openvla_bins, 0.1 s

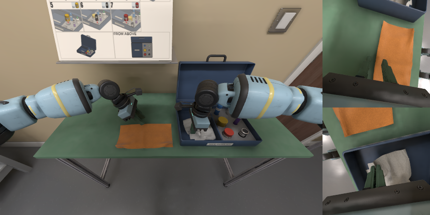R 146 106 495, -2 73 68, 0 -68 73, 2. L -96 60 533, 50 62 60, 1 69 -72, 30. Base. Head 0 44. Camera 458, 0 -72 -69

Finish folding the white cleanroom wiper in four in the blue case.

128 132 130 128 128 128 7 128 128 128 128 128 128 70 128 128 128 128 128
